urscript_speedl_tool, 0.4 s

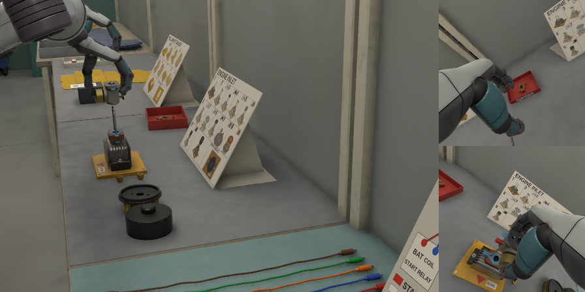R -352 381 1724, 0 100 0, 96 0 28, 73, tips 21 12 153, 34 104 154, 9 105 154. L -446 323 2131, -1 100 0, -97 0 -26, 80, tips 21 -8 153, 34 -108 155, 9 -108 154. Base. Camera 628, -1 31 95, 100 3 0

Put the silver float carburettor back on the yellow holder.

speedl(in_tool([0.000, 0.000, 0.034, 0.00, 0.00, -0.02]), a=5) # right
rq_move(131) # right
set_thumb([0.002, 0.002, -0.001]) # right
set_index([0.000, 0.000, 0.000]) # right
set_middle([0.000, 0.000, 0.000]) # right
speedl(in_tool([0.000, 0.000, 0.000, 0.00, 0.00, 0.00]), a=5) # left
rq_move(85) # left
set_thumb([0.000, 0.000, 0.000]) # left
set_index([0.000, 0.000, 0.000]) # left
set_middle([0.000, 0.000, 0.000]) # left
set_base([0.000, 0.000, 0.000])
